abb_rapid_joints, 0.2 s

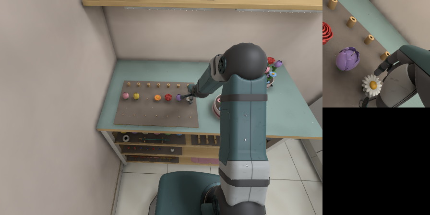R joints -8 45 109 -11 0, 621 94 35, 0 0 -100, 99 14 0, 33, tips 15 14 124, 15 80 125, 7 44 74. Torso joints 629. Camera 11 183 790, 56 8 -82, 14 -99 0
MoveAbsJ [-8.0,45.1,109.1,-11.3,0.0], vmax, fine, tool0;
g_MoveTo 33.3;
Set_thumb [14.7,13.5,124.2];
Set_index [14.8,80.0,125.2];
Set_middle [6.7,43.5,73.9];
Set_torso [629.3];

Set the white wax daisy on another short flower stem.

g_MoveTo 24.9;
Set_thumb [14.7,19.5,124.2];
Set_index [14.8,75.1,125.2];
Set_middle [6.7,43.6,74.1];
